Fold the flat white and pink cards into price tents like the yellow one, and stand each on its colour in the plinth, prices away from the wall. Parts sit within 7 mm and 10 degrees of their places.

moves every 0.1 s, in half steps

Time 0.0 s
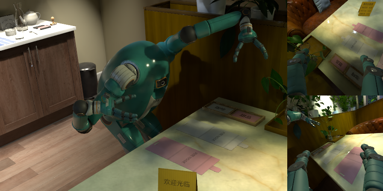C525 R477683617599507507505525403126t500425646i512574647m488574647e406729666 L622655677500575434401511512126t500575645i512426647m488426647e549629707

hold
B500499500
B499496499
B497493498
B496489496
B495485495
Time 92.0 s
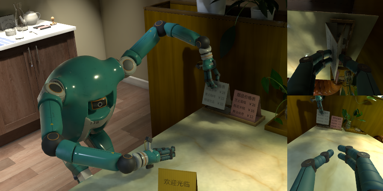C525 R512715576571521567570478432009t500488645i512515646m488514647e399688554 L583698700525594476569500572015t500517646i512483646m488486647e516634766

L537516524
L521516510
L509512499
L503506498
hold
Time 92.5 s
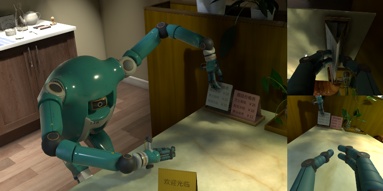C525 R512716576571521567570478432009t500488645i512515646m488514647e399688554 L588701702525594476569500572015t500517646i512483646m488486647e518636765

L500500500
hold
L499502498
L497504499503500498500
L497506499504502495500
L497510499
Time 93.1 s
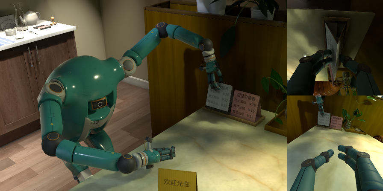C525 R512716576571521567570478432009t500488645i512515646m488514647e399688554 L587702702527594478570497571015t500517646i512483646m488486647e518636765

L498514501
L500514500
L500512500
L499510498
L499508498
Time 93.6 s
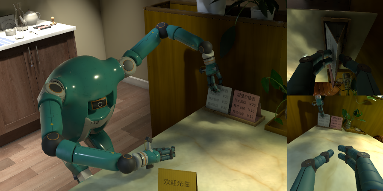C525 R512716576571521567570478432009t500488645i512515646m488514647e399688554 L587705701527594477570497571015t500517646i512483646m488486647e518636765

L500506500
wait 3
L500500500t500499500i500501500m500501500
Lt500499500i500501500m500500501
Lt500502500i500498500m500498500
L500498500t500503500i500497500m500497500
L500494500t500504500i500495500m500496500
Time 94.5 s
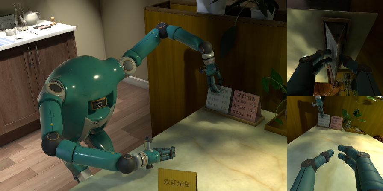C525 R512716576571521567570478432009t500488645i512515646m488514647e399688554 L587705702526594478570497571018t500518646i512482647m488484647e518636765

L500486500t500508500i500492500m500491500
L498476501t500515500i500485500m500484500
L497468502t500515500i500486500m500483500
L493458504
L488450503
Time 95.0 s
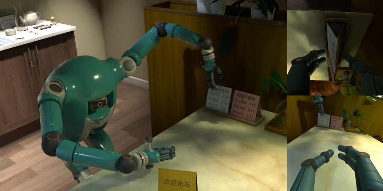C525 R512716576571521567570478432009t500488645i512515646m488514647e399688554 L586698702527594477570497571051t500535646i512466647m488467647e516634766

L475452490
L462460474
L448468459e494492502
L439474449e498498501
L435476442
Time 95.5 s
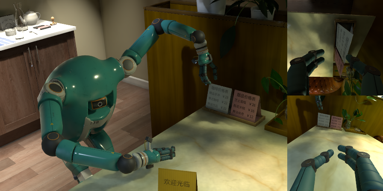C525 R512715576571521567570478432009t500488645i512515646m488514647e399688554 L575687694527594478570497571054t500536646i512465647m488464647e513630766

L435480442
L447484453
L464490469
L481494486
L495498496
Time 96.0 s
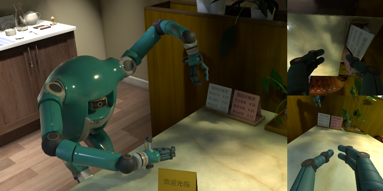C525 R512716576571521567570478432009t500488645i512515646m488514647e399688554 L563684683527594478570497572054t500536646i512465647m488464647e515631764

hold
hold
hold
hold
hold
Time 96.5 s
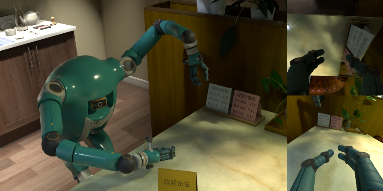C525 R512716576571521567570478432009t500488645i512515646m488514647e399688554 L563684683527594478570497571054t500536646i512465647m488464647e516631764

hold
hold
hold
hold
hold
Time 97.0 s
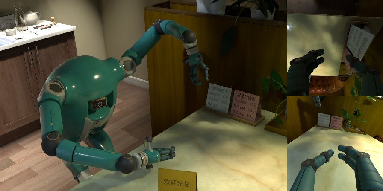C525 R512716576571521567570478432009t500488645i512515646m488514647e399688554 L563684683527594478570497571054t500536646i512465647m488464647e516631764

done
